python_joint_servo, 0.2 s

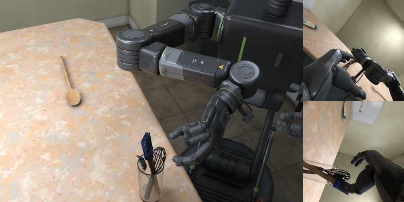R joints 104 22 -87 110 26 -108 23, 552 -120 208, 47 -77 -44, 87 47 12, 59, tips 15 10 124, 24 83 126, 7 84 126, -10 40 66, -22 39 60. L joints 43 44 -7 136 -99 58 -90, 378 85 274, -9 -99 -14, -100 9 -2, 96, tips 15 12 123, 21 -106 124, 4 -106 125, -13 -107 122, -28 -104 102. Torso joints 252. Camera 958 -12 773, -65 -28 -71, -40 92 1
right.servo_j([1.814, 0.389, -1.511, 1.913, 0.462, -1.887, 0.407])
right.gripper.move(0.059)
right.move_thumb(0.015, 0.010, 0.124)
right.move_index(0.024, 0.083, 0.126)
right.move_middle(0.007, 0.084, 0.126)
right.move_ring(-0.010, 0.040, 0.066)
right.move_little(-0.022, 0.039, 0.060)
left.servo_j([0.757, 0.768, -0.126, 2.374, -1.724, 1.020, -1.566])
left.gripper.move(0.096)
left.move_thumb(0.015, 0.012, 0.123)
left.move_index(0.021, -0.106, 0.124)
left.move_middle(0.004, -0.106, 0.125)
left.move_ring(-0.013, -0.107, 0.122)
left.move_little(-0.028, -0.104, 0.102)
torso.move(0.252)

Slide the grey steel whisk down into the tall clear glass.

right.servo_j([1.884, 0.364, -1.449, 1.927, 0.539, -1.957, 0.372])
right.move_thumb(0.015, 0.009, 0.125)
right.move_index(0.024, 0.084, 0.126)
right.move_middle(0.007, 0.085, 0.126)
right.move_ring(-0.010, 0.041, 0.066)
right.move_little(-0.021, 0.039, 0.059)
